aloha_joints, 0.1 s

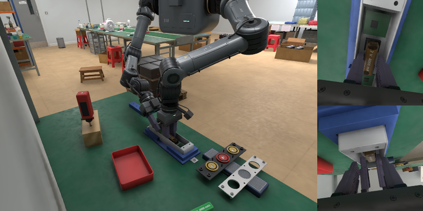R joints 32 -1 -52 65 -43 -22 20, 470 217 62, 14 76 -63, -98 18 0, 47. L joints 66 42 -92 86 -70 -16 31, 478 261 39, 0 0 -100, 98 -17 0, 27. Torso joints 493. Base. Camera 973 651 515, -66 -59 -47, -66 75 -2
[1.150, 0.732, -1.604, 1.494, -1.226, -0.284, 0.543, 0.29, 0.559, -0.025, -0.910, 1.139, -0.750, -0.389, 0.349, 0.50, 0.493, 0.000, 0.000, 0.000]

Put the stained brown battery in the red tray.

[1.150, 0.733, -1.604, 1.497, -1.226, -0.285, 0.545, 0.00, 0.557, -0.025, -0.913, 1.134, -0.753, -0.393, 0.351, 0.50, 0.492, 0.000, 0.000, 0.000]
